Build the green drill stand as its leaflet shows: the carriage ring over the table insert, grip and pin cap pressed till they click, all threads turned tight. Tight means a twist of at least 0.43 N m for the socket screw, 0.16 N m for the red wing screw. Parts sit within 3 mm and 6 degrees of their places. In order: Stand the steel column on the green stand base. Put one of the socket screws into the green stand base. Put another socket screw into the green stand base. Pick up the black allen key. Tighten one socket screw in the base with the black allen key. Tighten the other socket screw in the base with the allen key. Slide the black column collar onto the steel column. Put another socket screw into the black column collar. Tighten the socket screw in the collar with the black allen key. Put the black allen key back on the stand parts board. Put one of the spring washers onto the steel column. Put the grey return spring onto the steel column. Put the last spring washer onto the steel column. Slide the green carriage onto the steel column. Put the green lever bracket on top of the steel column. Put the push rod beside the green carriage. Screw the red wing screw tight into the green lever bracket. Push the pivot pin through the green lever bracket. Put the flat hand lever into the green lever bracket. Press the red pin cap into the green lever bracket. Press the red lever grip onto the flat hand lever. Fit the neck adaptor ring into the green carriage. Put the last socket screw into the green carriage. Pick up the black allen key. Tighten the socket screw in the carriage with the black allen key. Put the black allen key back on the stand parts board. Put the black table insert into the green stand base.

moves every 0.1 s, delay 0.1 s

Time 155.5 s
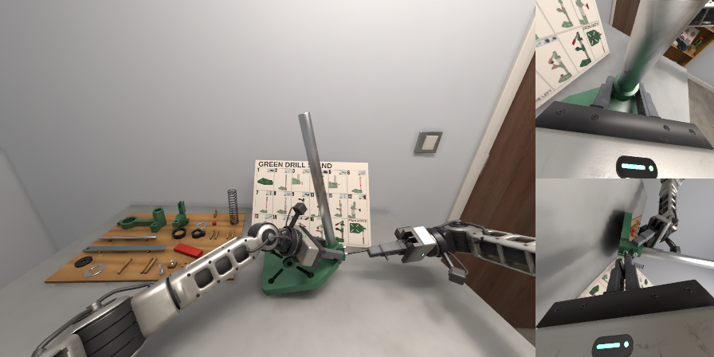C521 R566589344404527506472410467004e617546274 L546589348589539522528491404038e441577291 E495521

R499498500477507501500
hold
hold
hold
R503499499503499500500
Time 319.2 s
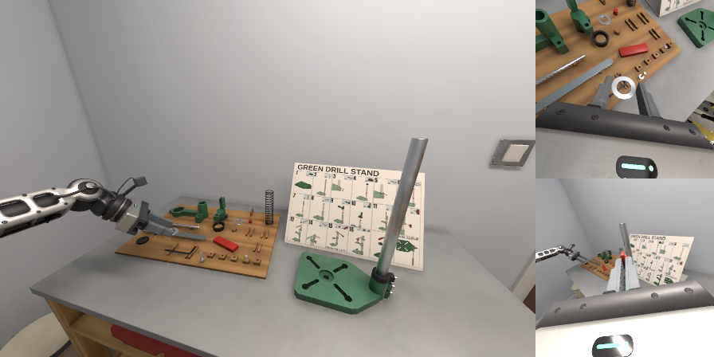C520 R596519290449504586586500551005e617542175 L429581364564569533547498412042e378539275 E522520

L544471486498510501500
L543471486498509501500
L543471486498509500500
L544471487498509500500
L544471488498508500500e513495523
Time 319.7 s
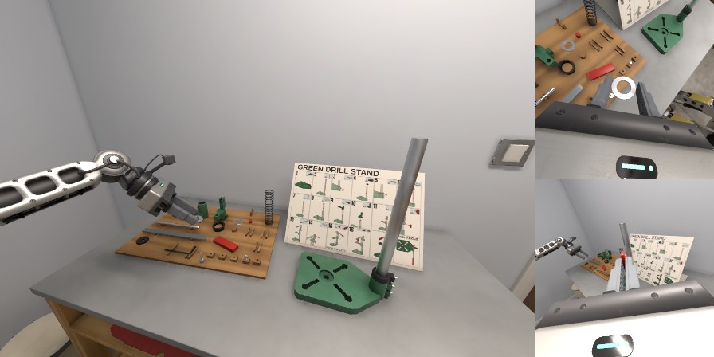C520 R596519290449504586586500551005e617542175 L452565357568571518530495405042e381539283 E522520

Re500496499 L545472488498507499500e514492524
Re501498499 L545472489499507499500e516491524
L544472489499506499500e518492525
L544471490500505499500e521489526
L545472490500505499500e523488526
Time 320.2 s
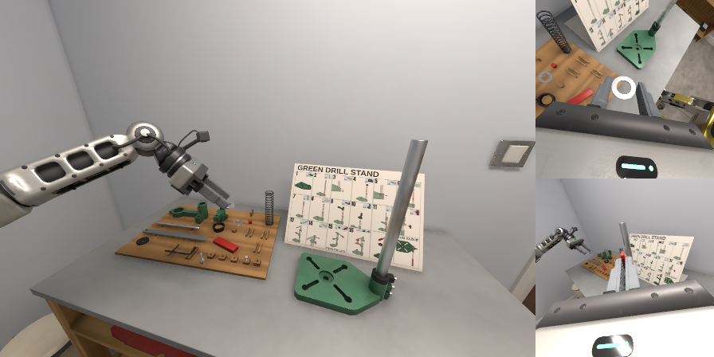C520 R596520289449504586586500551005e617542174 L479549350570571507517493402042e391535299 E522520

L545472490500505498500e525487525
L545472490499505498500e528484524
L545472491500504498500
L545472491500504498500
L545473491500504498500
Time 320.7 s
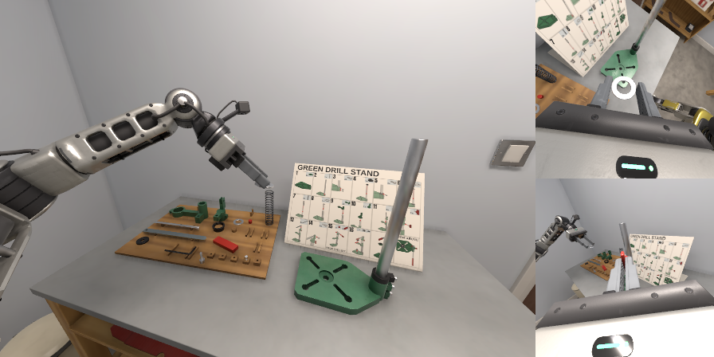C520 R596520289449504586586500551005e617542175 L501535345572570501509492401042e403528310 E522520

L546473491500503498500
L546473491501503498500
L546473491501503498500
L546474491501503498500
L546474491501503497500
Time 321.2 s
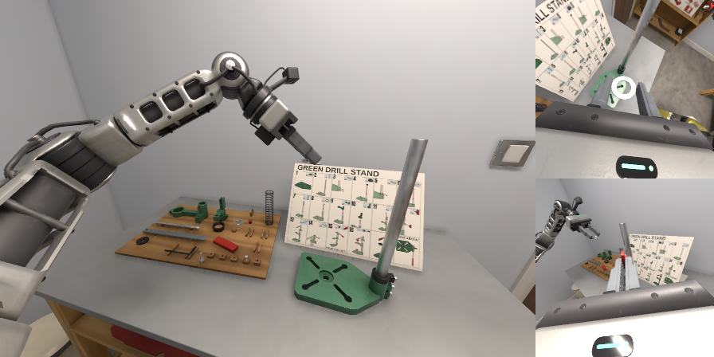C520 R596520289449504586586500551005e617542175 L526521340574568497502492400042e424519318 E522520

L546474492501503497500e541481502
L547475493501503497500e543481499
L549477494502503496500
L550481495502503496500
L551484496502503495500
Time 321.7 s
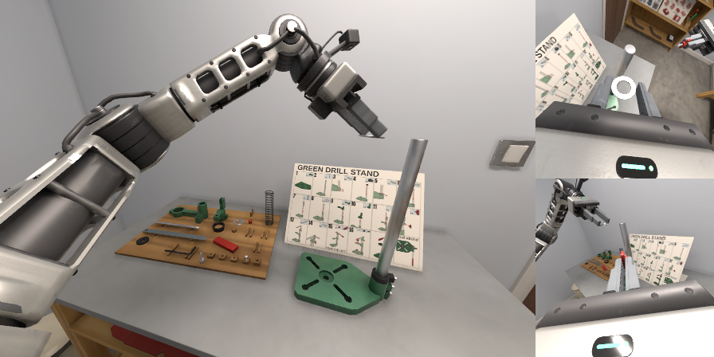C520 R596520290449504586586500551005e617542175 L551508336577564493496494400042e447509319 E522520

L547492497503504495500
L537504499503504495500
L524510500503502495500
L511507501
L503502500501501499500
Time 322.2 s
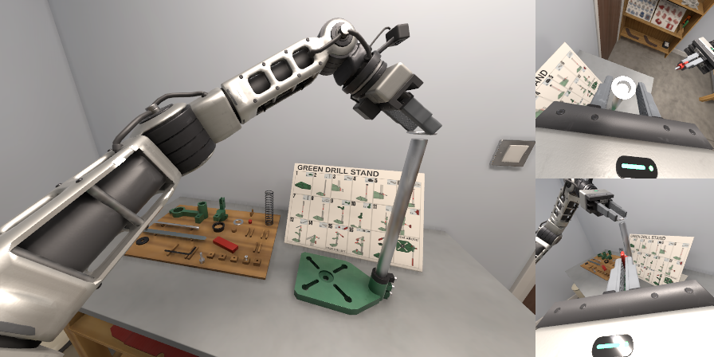C520 R596520289449504586586500551005e617542174 L571507335581558492490500401042e467509317 E522520

hold
hold
L500500500
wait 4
L499502500499500499500
L498504501
L498505501
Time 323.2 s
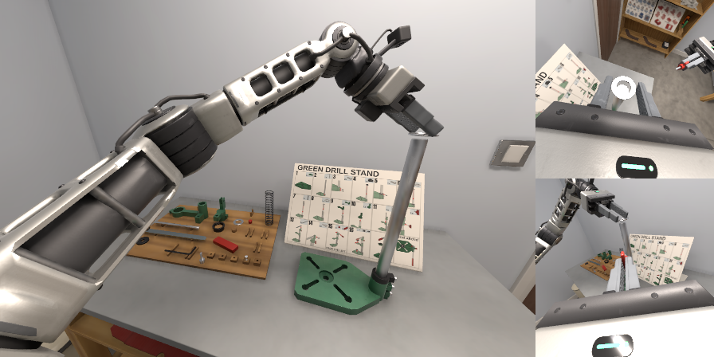C520 R596520289449504586586500551005e617542175 L571508335582557491489500401042e467510317 E522520

L499506500
L500507500
L500506500
L500504500
hold
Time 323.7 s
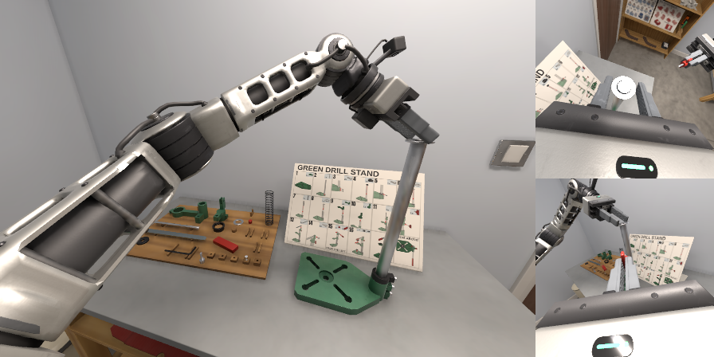C520 R596520289449504586586500551005e617542174 L571511335582557491489499401042e465512318 E522520

hold
hold
L499518500
L499537500
L500547500
